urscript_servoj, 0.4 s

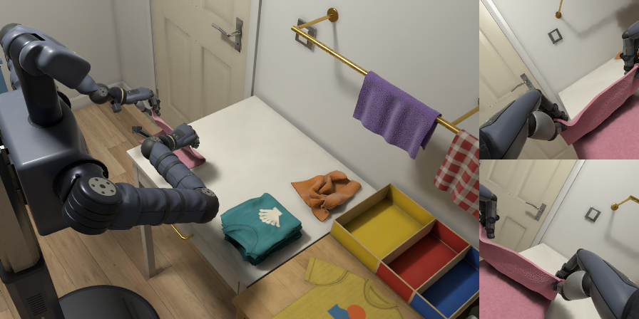R joints 58 -1 -97 90 -10 -69 96, 502 205 915, 42 30 -86, 83 25 49, 0, tips 15 39 125, 18 52 126, 3 48 126, -13 47 121, -28 49 109. L joints 15 91 -60 115 -53 -27 143, 472 404 913, 48 -15 -86, -88 -1 -48, 0, tips 16 -39 125, 25 -50 126, 4 -48 125, -12 -47 122, -28 -49 109. Torso joints 747. Base. Camera -63 -990 2095, 40 60 -69, 86 -50 6
servoj([1.0131, -0.0149, -1.7003, 1.5762, -0.1701, -1.2118, 1.6833]) # right
rq_move(255) # right
set_thumb([0.015, 0.039, 0.125]) # right
set_index([0.018, 0.052, 0.126]) # right
set_middle([0.003, 0.048, 0.126]) # right
set_ring([-0.013, 0.047, 0.121]) # right
set_little([-0.028, 0.049, 0.109]) # right
servoj([0.2589, 1.5803, -1.0467, 1.9996, -0.9213, -0.4726, 2.5009]) # left
rq_move(255) # left
set_thumb([0.016, -0.039, 0.125]) # left
set_index([0.025, -0.050, 0.126]) # left
set_middle([0.004, -0.048, 0.125]) # left
set_ring([-0.012, -0.047, 0.122]) # left
set_little([-0.028, -0.049, 0.109]) # left
set_torso([0.747])
set_base([0.000, 0.000, 0.0000])

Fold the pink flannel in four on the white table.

servoj([0.9179, -0.0171, -1.8223, 1.5518, -0.4540, -1.2634, 1.8221]) # right
rq_move(254) # right
set_thumb([0.018, 0.064, 0.114]) # right
set_index([0.019, 0.036, 0.120]) # right
set_middle([0.005, 0.041, 0.122]) # right
servoj([0.1565, 1.5010, -1.1401, 1.9451, -1.2774, -0.7478, 2.6930]) # left
set_thumb([0.018, -0.064, 0.114]) # left
set_index([0.019, -0.036, 0.120]) # left
set_middle([0.005, -0.044, 0.122]) # left
set_torso([0.748])
set_base([0.000, 0.000, 0.0003])
